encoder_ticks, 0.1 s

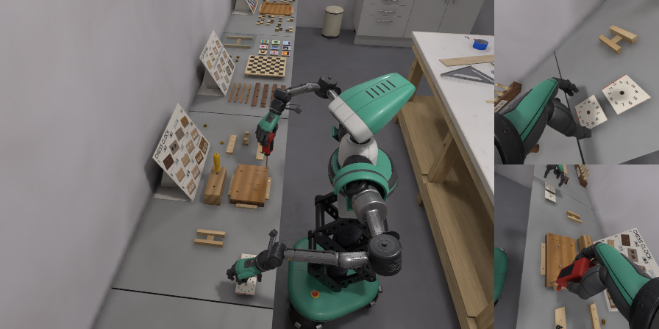R joints 93 74 -71 127 102 -66 -5, 400 -156 1081, 1 0 -100, 52 85 1, 36, tips 14 21 124, 21 71 125, 4 72 125, -12 70 122, -28 68 109. L joints 60 105 -69 113 84 -38 14, 423 476 944, 0 0 -100, -100 0 0, 84, tips 15 3 125, 24 -96 125, 6 -96 125, -10 -40 66, -21 -39 60. Torso joints 270. Base. Camera 334 1166 2155, 9 -73 -68, -99 -13 1
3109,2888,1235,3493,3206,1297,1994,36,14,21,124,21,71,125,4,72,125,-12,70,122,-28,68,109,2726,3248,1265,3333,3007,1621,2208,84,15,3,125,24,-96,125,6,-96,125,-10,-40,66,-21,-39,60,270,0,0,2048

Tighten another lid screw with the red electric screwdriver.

3105,2891,1231,3494,3203,1302,1992,21,17,58,111,20,50,119,5,59,121,-12,65,120,-28,68,109,2726,3247,1266,3333,3006,1620,2208,83,15,2,125,24,-96,125,6,-95,125,-10,-40,65,-21,-39,60,270,0,0,2048
